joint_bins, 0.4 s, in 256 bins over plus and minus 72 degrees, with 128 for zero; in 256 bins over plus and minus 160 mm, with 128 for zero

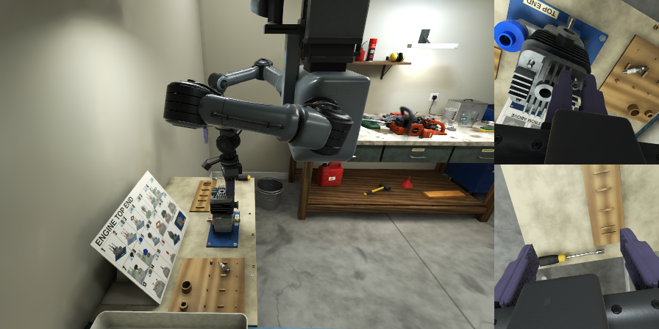R joints 120 71 -123 119 -71 16 48, 400 -325 302, 0 26 -97, 100 0 -1, 94. L joints 103 10 -112 124 -67 1 37, 306 26 232, 0 0 -100, -26 96 0, 14. Torso joints 722. Base. Camera 228 833 772, 1 -89 -46, -100 -2 0

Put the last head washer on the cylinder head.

128 128 128 128 128 128 128 255 129 128 129 129 128 129 128 69 128 128 128 128
